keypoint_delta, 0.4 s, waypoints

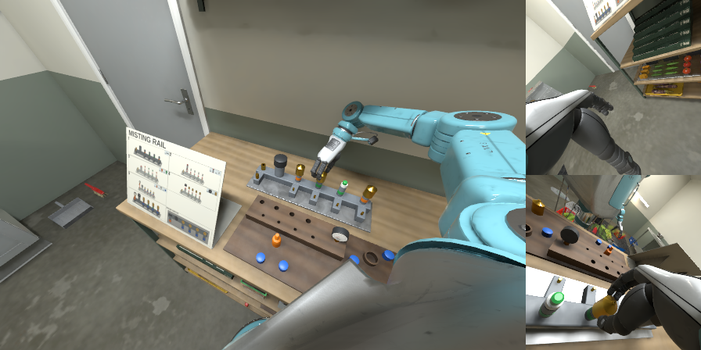R 225 464 466, -1 100 0, -82 0 -57, 39, tips 15 20 124, 24 74 125, 7 73 125. L -398 681 -190, 0 100 0, 50 0 -87, 96, tips 15 12 123, 21 -106 124, 4 -106 125. Base. Head -30 46. Camera 1434, 0 71 70, 100 0 0

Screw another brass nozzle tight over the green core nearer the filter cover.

R500501500452499528551500469t500500500i500499500 L500500499 B500500500
